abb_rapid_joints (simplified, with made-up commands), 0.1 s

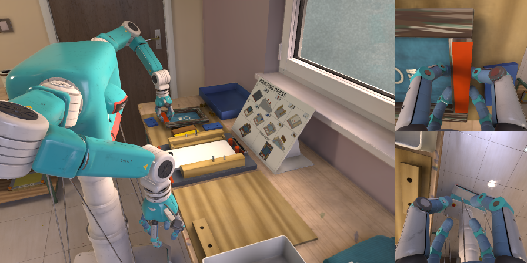R joints 72 106 -101 133 82 -57 -118, 272 -440 122, 0 0 -100, -94 34 0, 40, tips 0 -27 123, 27 0 123, 0 27 123, -27 0 123. L joints 53 91 -92 128 -114 54 -67, 279 406 38, 0 0 -100, -56 -83 0, 33, tips 0 22 122, 24 0 122, 0 -24 123, -23 0 123. Torso joints 470. Base. Camera 321 -985 703, 8 87 -48, 99 -11 -3
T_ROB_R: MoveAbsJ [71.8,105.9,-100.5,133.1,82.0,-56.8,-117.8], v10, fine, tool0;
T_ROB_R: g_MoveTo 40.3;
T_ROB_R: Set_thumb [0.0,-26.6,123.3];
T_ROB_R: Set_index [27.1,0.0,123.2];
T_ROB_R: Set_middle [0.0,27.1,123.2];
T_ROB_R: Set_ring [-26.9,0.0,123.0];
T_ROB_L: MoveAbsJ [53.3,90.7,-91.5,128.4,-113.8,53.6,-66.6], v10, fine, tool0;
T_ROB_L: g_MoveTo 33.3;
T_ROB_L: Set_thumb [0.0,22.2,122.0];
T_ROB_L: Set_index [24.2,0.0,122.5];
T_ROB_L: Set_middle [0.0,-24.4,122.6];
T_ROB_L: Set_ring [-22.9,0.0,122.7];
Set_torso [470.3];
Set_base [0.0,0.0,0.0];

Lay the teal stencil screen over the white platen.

T_ROB_R: MoveAbsJ [71.8,105.8,-100.6,133.0,82.0,-56.8,-117.8], v10, fine, tool0;
T_ROB_R: g_MoveTo 40.5;
T_ROB_R: Set_thumb [0.0,-26.4,122.5];
T_ROB_R: Set_middle [0.0,27.0,123.3];
T_ROB_R: Set_ring [-27.2,0.0,123.3];
T_ROB_L: MoveAbsJ [56.5,92.1,-89.2,132.5,-110.5,57.9,-65.1], v200, fine, tool0;
T_ROB_L: g_MoveTo 18.3;
T_ROB_L: Set_thumb [0.0,-7.0,102.3];
T_ROB_L: Set_index [-17.2,0.0,88.7];
T_ROB_L: Set_middle [0.0,18.0,88.7];
T_ROB_L: Set_ring [18.9,0.0,87.9];
Set_base [0.1,0.0,0.0];
